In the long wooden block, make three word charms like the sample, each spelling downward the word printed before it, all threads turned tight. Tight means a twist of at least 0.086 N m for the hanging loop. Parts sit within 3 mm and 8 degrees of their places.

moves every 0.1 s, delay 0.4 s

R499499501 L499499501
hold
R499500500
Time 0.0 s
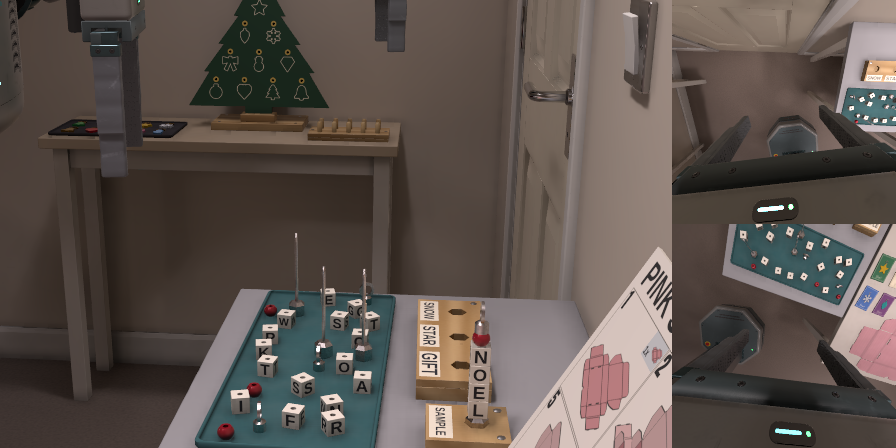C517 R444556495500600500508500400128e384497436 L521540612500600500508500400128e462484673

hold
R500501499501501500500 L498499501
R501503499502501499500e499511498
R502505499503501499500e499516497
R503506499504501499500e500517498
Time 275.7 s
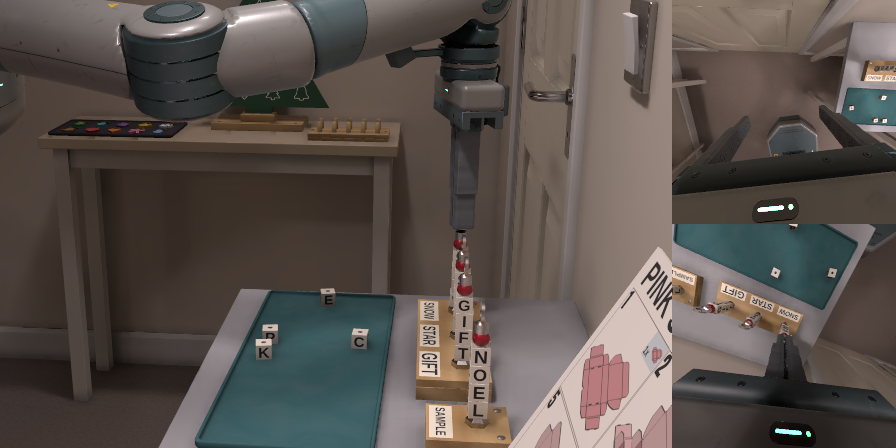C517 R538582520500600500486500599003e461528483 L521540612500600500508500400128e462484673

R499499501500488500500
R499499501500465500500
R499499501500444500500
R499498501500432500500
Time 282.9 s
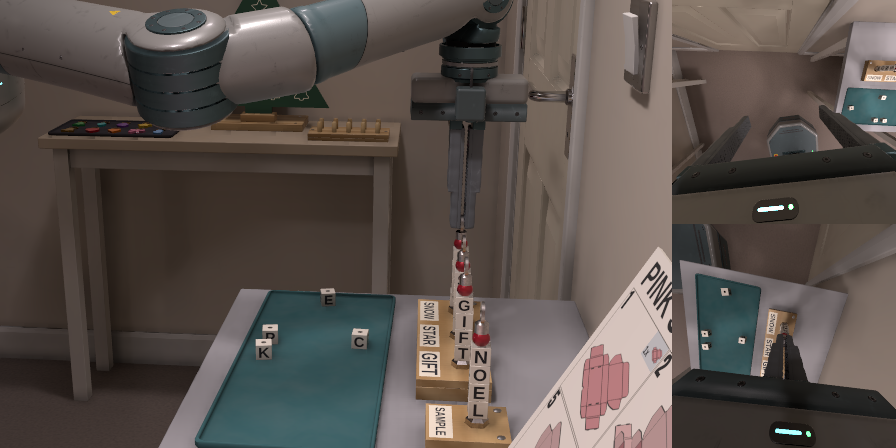C517 R538582520500600500600500494020e461530484 L520540612500600500508500400128e462484673

R497479500500495500500
R495475499500483500500
R492478497500470500540
R490484496500460500540
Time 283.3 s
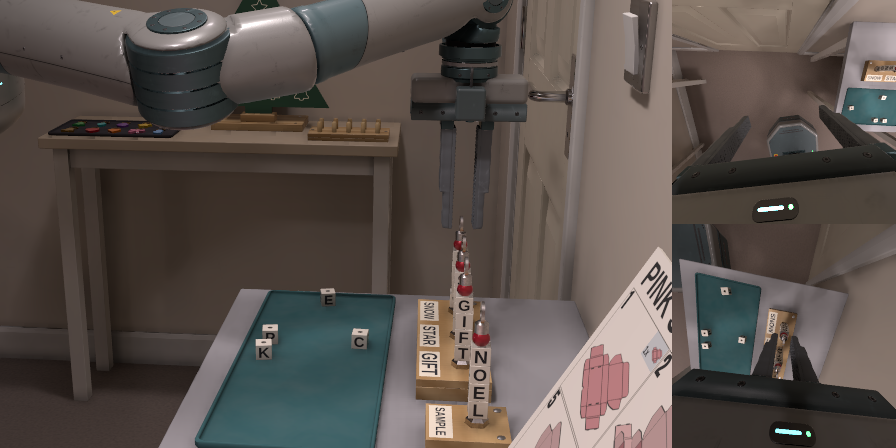C517 R538582520500600500600500494024e462530484 L521540612500600500508500400128e462484673

R490489495500455500540
R490493496500454500540
R489494495501454500540
R489495495501454500524e495492491
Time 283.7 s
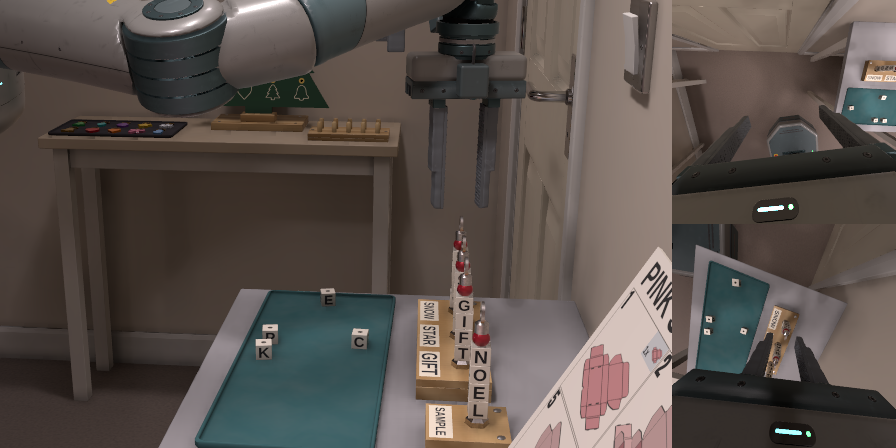C517 R536575519500600500599500515056e461527483 L520540612500600500508500400128e462484673

R489495495500453500500e495488491
R489495496500453500500e494488491
R489495495500453500500
R489495495500454500500
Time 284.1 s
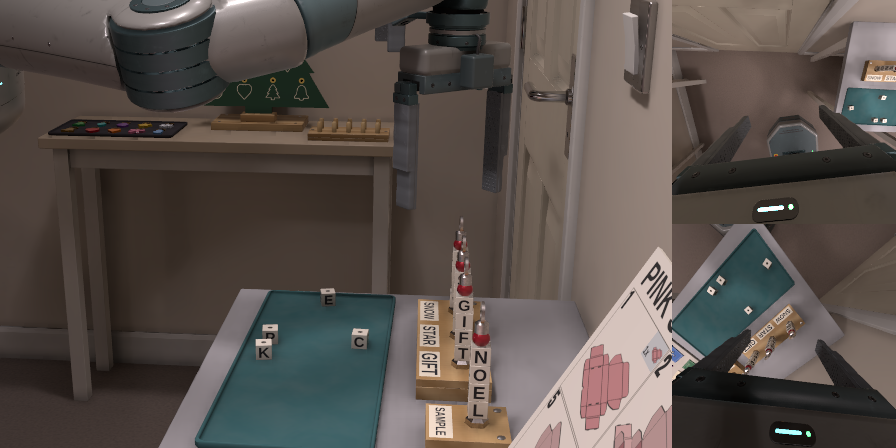C517 R533573517500600500578500563128e459525480 L521540612500600500508500400128e462484673

R489495495500454500500
R489495495500454500500
R489495496500453500500
R489495495500453500500
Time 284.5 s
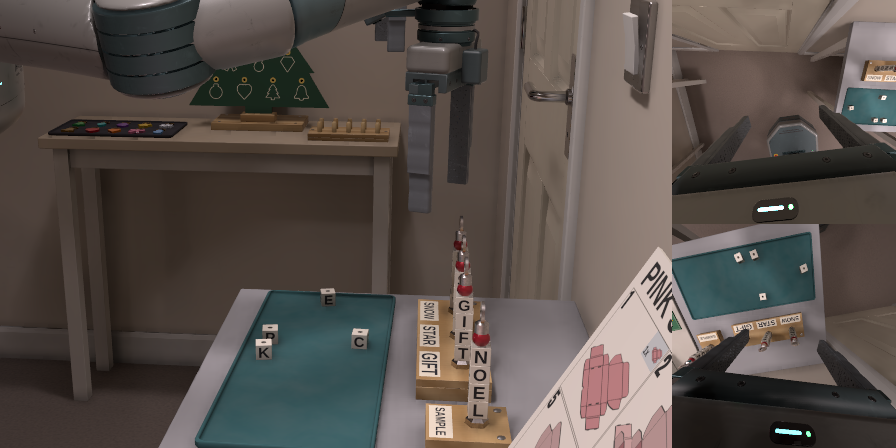C517 R530571515500600500535500594128e457521476 L520540612500600500508500400128e462484673

R489495495500453500500
R489495495500454500500
R490495495500454500500
R490495495500454501500
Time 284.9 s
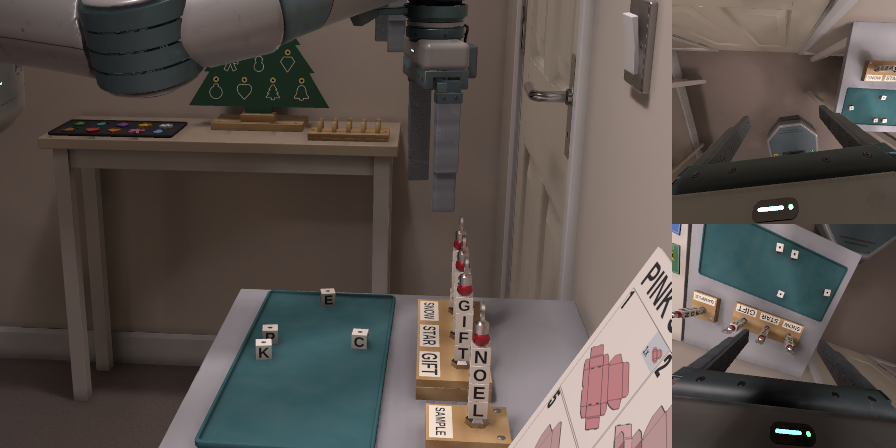C517 R527570513500600500483500598128e454521473 L520540612500600500508500400128e462484673

R489495495500454501500
R489495496500453500500
R489494496500453500500
R489494495500453500500
